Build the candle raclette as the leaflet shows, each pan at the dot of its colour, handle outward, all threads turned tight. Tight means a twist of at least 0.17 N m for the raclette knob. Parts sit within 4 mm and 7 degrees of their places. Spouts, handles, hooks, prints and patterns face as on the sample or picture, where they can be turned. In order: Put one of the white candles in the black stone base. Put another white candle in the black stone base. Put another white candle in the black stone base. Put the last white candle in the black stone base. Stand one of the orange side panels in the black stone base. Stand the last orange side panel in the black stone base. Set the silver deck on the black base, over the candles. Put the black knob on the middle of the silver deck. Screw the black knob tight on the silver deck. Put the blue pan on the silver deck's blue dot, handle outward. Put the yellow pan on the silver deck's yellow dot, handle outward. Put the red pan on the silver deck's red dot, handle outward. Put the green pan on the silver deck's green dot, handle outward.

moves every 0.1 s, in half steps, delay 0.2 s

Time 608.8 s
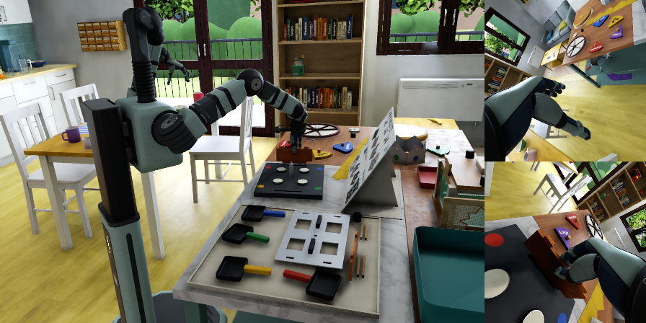C521 R545647652499600499506501600001t513530604i518545605m504543605r490541602e502561589 L420580728500600500414500448081t513510603i518411604m503411605r489410602e411523658

hold
hold
hold
R499498496
hold
R499498496
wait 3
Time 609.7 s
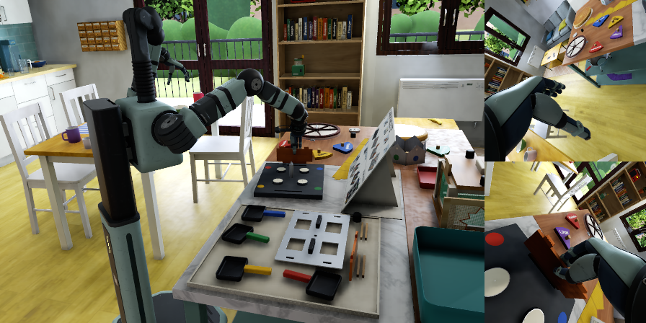C521 R546647651499600499506501600001t513530604i518545605m504543605r490541602e502561589 L420580728500600500414500448081t513510603i518411604m503411605r489410602e411523658

R498502500502500498500
R496506501503498497500
R496510499
R498510500
R498510498
